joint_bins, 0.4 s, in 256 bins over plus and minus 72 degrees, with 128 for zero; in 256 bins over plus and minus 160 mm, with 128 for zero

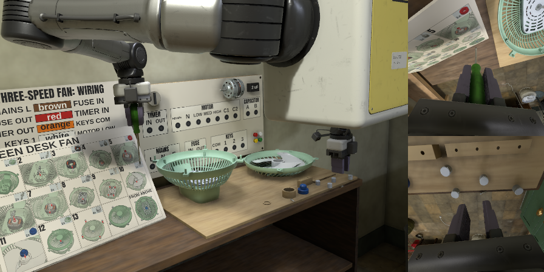R joints 67 85 -115 124 -124 54 47, 269 -424 71, 0 0 -100, 7 -100 0, 25. L joints 100 35 -107 98 96 -78 27, 543 162 294, 0 0 -100, -56 -83 0, 19. Torso joints 429. Base. Camera -314 591 431, 77 -60 -20, -62 -78 -6

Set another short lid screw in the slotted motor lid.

124 128 126 123 125 121 127 67 128 128 128 128 128 128 128 32 128 128 128 128
